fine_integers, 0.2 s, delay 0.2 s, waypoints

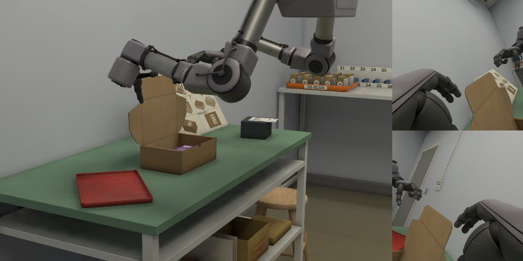R 505 -189 1148, 18 64 -75, 57 55 61, 74, tips 15 2 124, 25 91 126, 5 91 125, -11 40 66, -27 38 60. L 507 196 1138, 20 -65 -73, -57 53 -63, 74, tips 15 -2 125, 25 -91 126, 5 -91 125, -11 -40 66, -27 -38 59. Base. Camera -539 1656 1379, 49 -85 -21, -87 -50 0
50530,-18857,114845,-9717,-27180,-10969,7413,1511,227,12445,2457,9148,12557,500,9133,12530,-1128,3975,6583,-2707,3775,5952,50679,19562,113763,9895,-27126,11387,7430,1473,-199,12455,2453,-9118,12567,500,-9141,12537,-1133,-4037,6581,-2705,-3761,5930,0,0,0

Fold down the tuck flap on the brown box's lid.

55454,-15662,112654,-10181,-26240,-12117,7349,1528,308,12445,2449,9164,12556,500,9147,12532,-1126,3976,6576,-2709,3774,5960,55346,15600,112727,10389,-25910,12463,7399,1491,-296,12453,2436,-9138,12565,500,-9158,12538,-1136,-4038,6588,-2741,-3791,5877,-12,-12,2
